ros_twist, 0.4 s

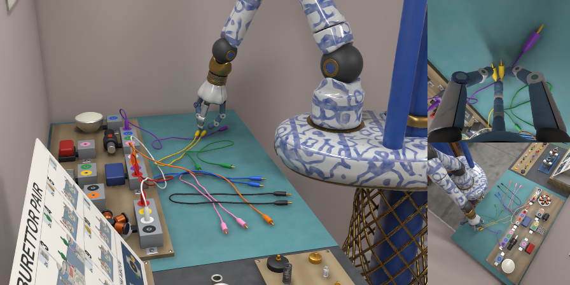R 440 -141 859, 24 -9 -97, -66 71 -24, 24, tips 0 -20 147, 17 10 147, -17 10 146. Base. Camera 351 1390 1476, 4 -91 -41, -100 -4 1

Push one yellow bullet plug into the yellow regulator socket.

twist: {linear: {x: -0.006, y: -0.019, z: -0.003}, angular: {x: 0.76, y: 0.23, z: 0.17}}
gripper: {position: 0.023}
thumb: {thumb_x: 0.000, thumb_y: 0.000, thumb_z: 0.000}
index: {index_x: 0.000, index_y: 0.000, index_z: 0.000}
middle: {middle_x: 0.000, middle_y: 0.000, middle_z: 0.000}
cmd_vel: {linear: {x: 0.000, y: 0.000}, angular: {z: 0.000}}
